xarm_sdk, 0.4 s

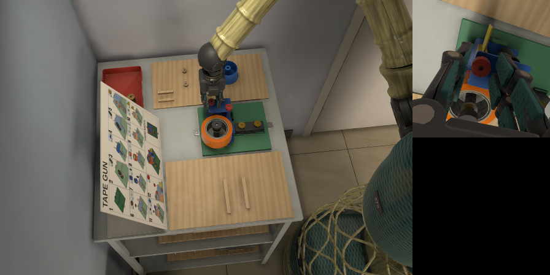R 622 -440 112, 1 0 -100, -100 -4 -1, 33. Base. Camera 682 320 1286, -2 -46 -89, -100 7 -1
arm.set_servo_cartesian([621.8, -440.3, 112.5, -179.6, 0.0, -87.5])
arm.set_gripper_position(253)
base.move(0.0, 0.0, 0.0)

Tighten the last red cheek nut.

arm.set_servo_cartesian([622.0, -441.6, 111.4, -179.6, 0.1, -88.0])
arm.set_gripper_position(92)
